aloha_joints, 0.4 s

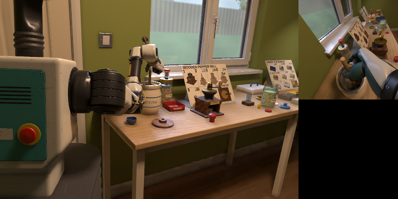R joints 73 11 68 -5 -74 72, 781 -353 259, 67 35 -66, 46 -89 0, 16, tips 15 25 125, 15 69 125, 6 42 72, -10 41 65, -22 39 59. Torso joints 210. Base. Camera -515 -254 461, 96 -7 -28, -6 -100 4
[1.272, 0.186, 1.182, -0.082, -1.288, 1.260, 0.16, 0.015, 0.025, 0.125, 0.015, 0.069, 0.125, 0.006, 0.042, 0.072, -0.010, 0.041, 0.065, -0.022, 0.039, 0.059, 0.210, 0.000, 0.000, 0.000]

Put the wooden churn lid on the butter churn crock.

[1.258, 0.236, 1.326, -0.029, -1.417, 1.240, 0.43, 0.015, 0.008, 0.125, 0.015, 0.085, 0.125, 0.006, 0.044, 0.074, -0.010, 0.040, 0.066, -0.021, 0.039, 0.059, 0.210, 0.000, 0.000, 0.000]
